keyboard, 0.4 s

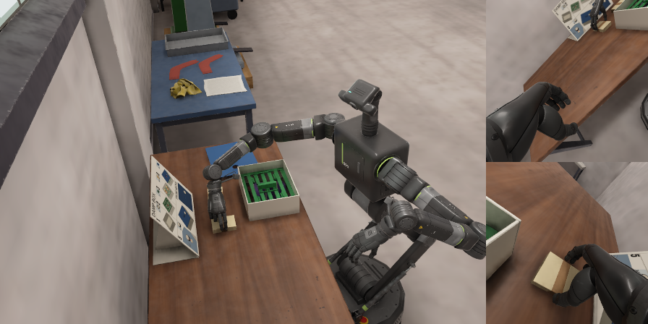R -189 1322 1418, 0 100 0, 14 0 -99, 75, tips 15 2 124, 24 91 125, 7 93 125, -10 41 66, -21 40 60. L 324 1142 1016, 0 100 0, 100 0 -4, 40, tips 15 -19 125, 21 -74 125, 4 -75 125, -12 -75 121, -28 -76 109. Base. Camera 1356, -4 58 81, 100 7 0

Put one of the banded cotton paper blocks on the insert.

R> f7 x21 thumb 1 23 -1 index -1 -12 0 middle 0 -11 -1 ring 0 0 -3 little 0 0 -3
